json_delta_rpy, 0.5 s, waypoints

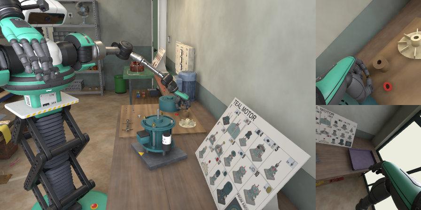R 461 -212 424, 0 0 -100, 100 0 0, 96, tips 15 -12 123, 21 106 124, 4 106 125, -13 107 122, -28 104 102. L 411 644 31, 0 -1 -100, -83 -56 0, 0, tips 18 -36 106, 19 -57 108, 7 -44 67, -10 -40 59, -21 -40 54. Base. Camera 1041 -469 539, -56 75 -35, 80 60 0

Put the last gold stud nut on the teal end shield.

{"right": {"position": {"x": -0.1, "y": -0.1, "z": -0.1}}, "left": {"position": {"x": 0.3, "y": -0.9, "z": 15.6}, "rotation": {"roll": -0.1, "pitch": 0.1, "yaw": -0.1}, "thumb": {"thumb_x": 0.4, "thumb_y": -4.2, "thumb_z": -2.5}, "index": {"index_x": 0.9, "index_y": 5.6, "index_z": -2.7}, "middle": {"middle_x": 0.0, "middle_y": -1.0, "middle_z": -4.6}, "ring": {"ring_x": -0.7, "ring_y": -1.8, "ring_z": -3.2}, "little": {"little_x": -0.1, "little_y": -0.5, "little_z": -2.2}}}
